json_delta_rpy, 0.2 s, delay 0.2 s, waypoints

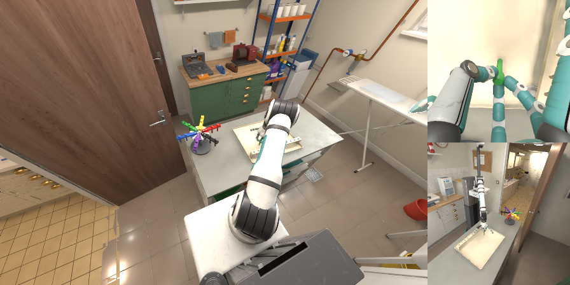R 530 -468 76, 7 -5 -100, -49 87 -8, 13, tips 0 -14 145, 108 -35 133, 8 12 146, -8 11 145, -107 -35 134. Base. Camera 13 154 933, 58 -24 -78, -39 -92 0

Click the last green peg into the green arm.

{"arm": {"position": {"x": 3.9, "y": 9.2, "z": 40.0}, "rotation": {"roll": 0.1, "pitch": -0.1, "yaw": -0.5}, "grip": 0.09, "thumb": {"thumb_x": 0.0, "thumb_y": 30.3, "thumb_z": -24.0}, "index": {"index_x": -9.0, "index_y": 3.0, "index_z": 6.7}, "middle": {"middle_x": -17.2, "middle_y": -24.1, "middle_z": -21.9}, "ring": {"ring_x": 17.4, "ring_y": -24.2, "ring_z": -21.0}, "little": {"little_x": 9.5, "little_y": 3.1, "little_z": 6.9}}, "base": {"forward": 0.0, "left": -1.0, "turn_left": 0.0}}
